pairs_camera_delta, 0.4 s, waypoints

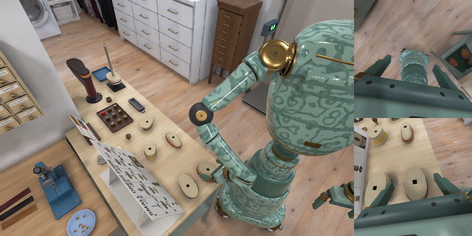R 160 240 933, -47 9 88, 75 -49 45, 105. L 576 339 722, -1 72 69, -97 -19 18, 110. Base. Camera 1722, 0 -68 -74

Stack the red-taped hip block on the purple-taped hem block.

R: position x=-8 y=+16 z=+31 | L: position x=+0 y=+0 z=+0 | base forward=+0 left=+0 turn_left=+0.0
